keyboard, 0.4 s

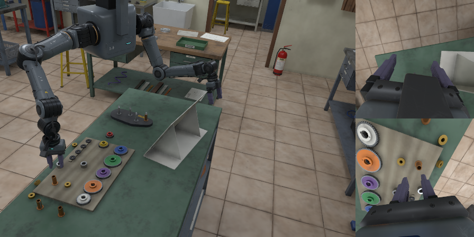R -467 917 991, 0 100 0, -98 0 -19, 34. L 312 877 1630, 27 94 -21, -61 0 -80, 94. Base. Camera 1031, 4 54 84, 100 -8 0

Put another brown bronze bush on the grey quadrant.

R> a12 f18 s18
